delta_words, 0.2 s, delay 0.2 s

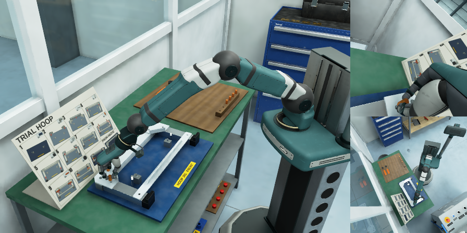R -235 845 879, -2 100 0, -97 -2 -24, 1, tips 15 35 124, 16 57 125, 7 45 63. Base. Camera 1746, 0 55 83, 100 -1 0

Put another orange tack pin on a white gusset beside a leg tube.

R down 7 tipaway 0 close 1t501512496i502489496m500500500 B500500500
